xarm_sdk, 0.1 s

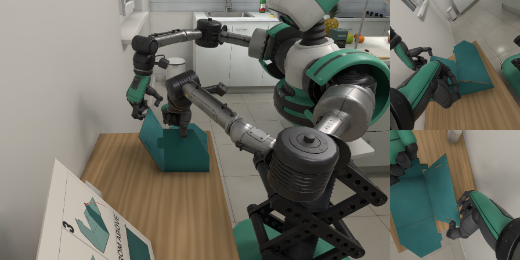R 539 -86 134, -36 -31 -88, 70 54 -48, 27, tips 16 17 106, 17 74 106, 6 44 75, -10 40 66, -21 39 60. L 441 64 128, 1 0 -100, -15 99 0, 0, tips 17 -33 107, 20 -48 105, 7 -45 62, -10 -43 56, -22 -42 50. Base. Camera 454 824 555, -6 -88 -48, -100 6 1
right.set_servo_cartesian([539.2, -85.9, 133.6, -151.6, 1.2, 128.2])
right.set_gripper_position(235)
right.move_thumb(16.3, 17.2, 106.5)
right.move_index(16.6, 74.0, 106.2)
right.move_middle(5.9, 43.7, 74.8)
right.move_ring(-10.1, 40.3, 65.9)
right.move_little(-21.0, 38.8, 59.8)
left.set_servo_cartesian([440.7, 64.4, 128.0, -179.7, 0.3, -171.6])
left.set_gripper_position(0)
left.move_thumb(16.6, -33.5, 106.5)
left.move_index(20.0, -48.3, 105.4)
left.move_middle(6.6, -45.2, 62.4)
left.move_ring(-9.9, -42.9, 55.6)
left.move_little(-21.8, -41.7, 50.4)
base.move(0.0, 0.0, 0.0)

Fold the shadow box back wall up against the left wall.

right.set_servo_cartesian([522.2, -86.9, 138.3, -151.2, 0.9, 128.2])
right.set_gripper_position(234)
right.move_thumb(16.1, 17.1, 107.0)
right.move_index(16.6, 74.0, 107.2)
right.move_middle(5.9, 42.9, 74.4)
right.move_ring(-10.2, 40.7, 66.0)
right.move_little(-20.7, 38.7, 59.8)
left.set_servo_cartesian([442.2, 65.0, 119.1, -179.9, 0.0, -171.3])
left.move_thumb(17.9, -41.3, 100.4)
left.move_index(22.7, -36.6, 98.5)
left.move_middle(6.6, -45.2, 62.3)
left.move_ring(-10.1, -43.2, 55.5)
left.move_little(-21.1, -40.9, 51.1)
base.move(0.1, -0.1, 0.0)
